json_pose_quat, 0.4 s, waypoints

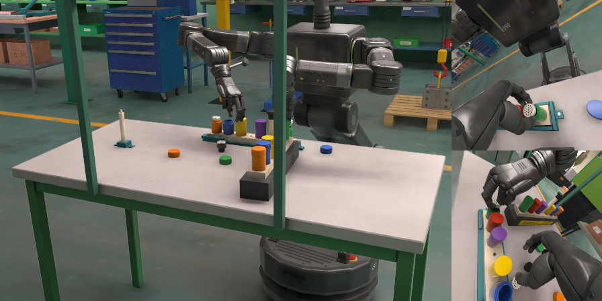R 449 -124 111, 0 1 -100, 50 87 1, 52, tips 15 13 124, 23 80 126, 7 80 125, -10 40 66, -21 39 59. L 375 48 103, 0 0 -100, 84 54 0, 23, tips 15 -25 124, 24 -64 125, 6 -64 125, -10 -43 56, -22 -42 51. Base. Camera 1934 921 632, -76 -56 -34, -58 81 -3
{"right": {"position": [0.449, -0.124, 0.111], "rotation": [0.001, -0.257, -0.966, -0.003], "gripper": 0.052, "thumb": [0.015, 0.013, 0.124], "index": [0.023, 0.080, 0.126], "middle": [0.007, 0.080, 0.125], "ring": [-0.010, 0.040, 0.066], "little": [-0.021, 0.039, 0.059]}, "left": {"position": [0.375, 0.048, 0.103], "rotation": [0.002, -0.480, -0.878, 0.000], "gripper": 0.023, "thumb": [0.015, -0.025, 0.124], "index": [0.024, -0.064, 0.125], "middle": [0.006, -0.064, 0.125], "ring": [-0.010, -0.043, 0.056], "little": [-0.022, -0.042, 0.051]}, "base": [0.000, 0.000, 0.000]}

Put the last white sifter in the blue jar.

{"right": {"position": [0.465, -0.154, 0.081], "rotation": [0.000, -0.108, -0.994, -0.001], "thumb": [0.015, 0.012, 0.124], "index": [0.024, 0.079, 0.126], "little": [-0.022, 0.039, 0.059]}, "left": {"position": [0.375, 0.044, 0.101], "rotation": [0.001, -0.481, -0.877, -0.001], "gripper": 0.008, "thumb": [0.016, -0.045, 0.119], "index": [0.022, -0.053, 0.122], "middle": [0.005, -0.054, 0.121], "ring": [-0.011, -0.043, 0.056], "little": [-0.021, -0.041, 0.052]}}
